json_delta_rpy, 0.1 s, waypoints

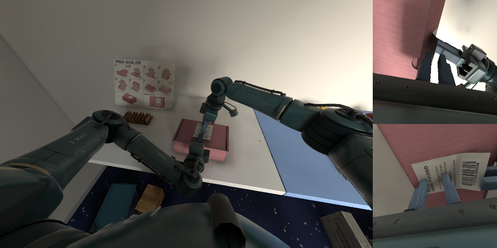R 547 33 94, 1 21 -98, -100 3 0, 29. L 463 38 101, 99 -4 -16, 16 3 99, 13. Base. Head 13 42. Camera 109 18 494, 72 17 -67, 23 -97 0

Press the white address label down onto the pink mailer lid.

{"right": {"position": {"x": -0.1, "y": 0.1, "z": -8.3}, "rotation": {"roll": -0.3, "pitch": 0.5, "yaw": 0.6}}, "left": {"position": {"x": -6.8, "y": 0.8, "z": 0.4}, "rotation": {"roll": -0.2, "pitch": -0.7, "yaw": 0.3}, "grip": 0.13}, "base": {"forward": 0.2, "left": 0.7, "turn_left": 0.0}, "head": {"pan": 0.2, "tilt": -0.1}}
